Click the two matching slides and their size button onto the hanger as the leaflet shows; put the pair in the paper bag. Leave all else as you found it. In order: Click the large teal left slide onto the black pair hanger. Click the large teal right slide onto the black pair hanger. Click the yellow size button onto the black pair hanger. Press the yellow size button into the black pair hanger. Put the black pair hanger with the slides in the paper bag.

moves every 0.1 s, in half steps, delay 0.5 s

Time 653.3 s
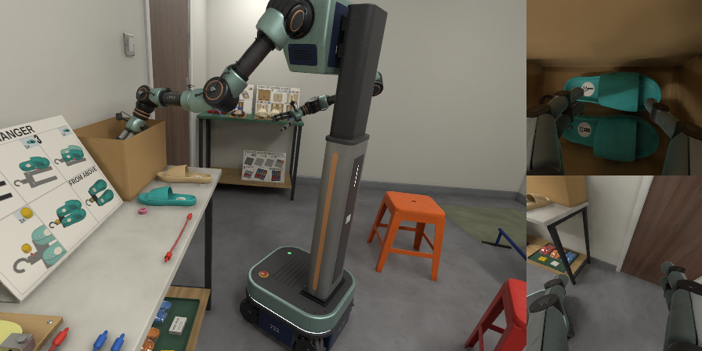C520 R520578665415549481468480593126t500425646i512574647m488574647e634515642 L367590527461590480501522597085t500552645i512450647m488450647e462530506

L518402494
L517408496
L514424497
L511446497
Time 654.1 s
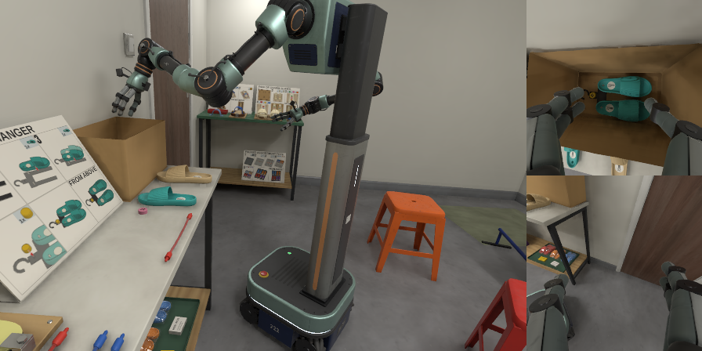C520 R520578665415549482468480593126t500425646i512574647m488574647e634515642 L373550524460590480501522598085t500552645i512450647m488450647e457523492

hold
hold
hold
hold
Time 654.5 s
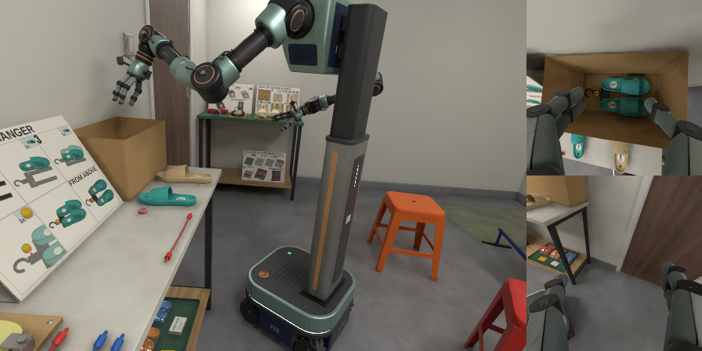C520 R520578665415549482468480593126t500425646i512574647m488574647e634515642 L374542523461590480501522597085t500552645i512450647m488450647e455520490

hold
hold
hold
hold
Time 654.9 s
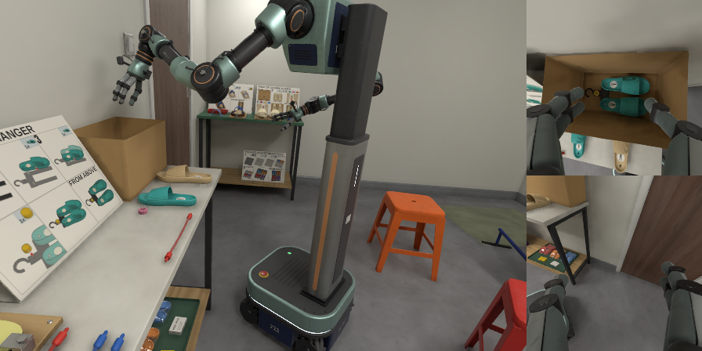C520 R520578665415549482468480593126t500425646i512574647m488574647e634515642 L374542523461590480501522597085t500552645i512450647m488450647e455520490

hold
hold
hold
hold
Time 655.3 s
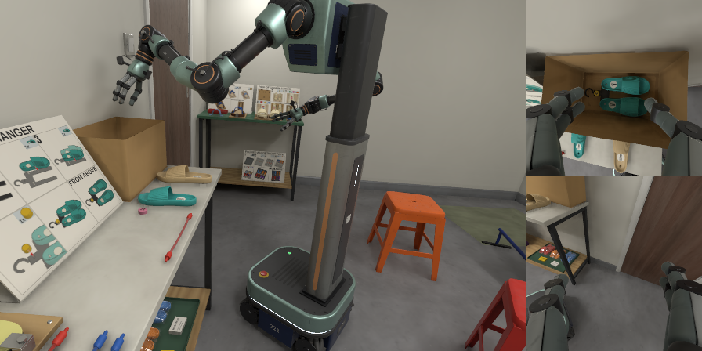C520 R520578665415549482468480593126t500425646i512574647m488574647e634515642 L374542523461590480501522597085t500552645i512450647m488450647e455520490

done
